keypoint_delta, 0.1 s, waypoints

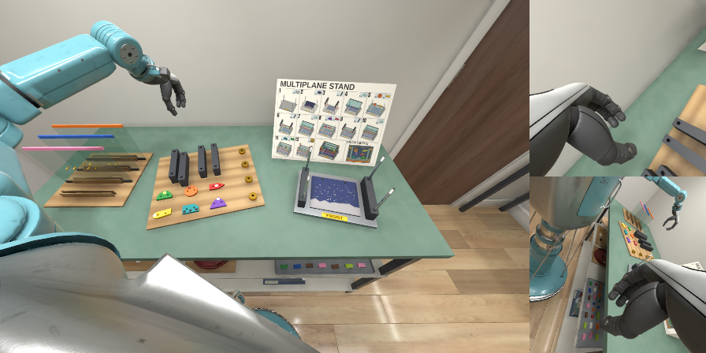R 473 313 27, -1 100 0, -90 0 44, 26, tips 16 26 125, 24 67 126, 6 68 126. L -291 310 569, -1 100 -1, -9 -1 -100, 37, tips 15 -21 124, 23 -73 126, 6 -72 125. Base. Head 28 49. Camera 543, 0 76 65, 100 0 0

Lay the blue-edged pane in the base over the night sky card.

R497498498504500498496501502t500500500i500501500m501500500 L496500498502500496502499505t500500500i500500500m500500500 B416537560 E497500
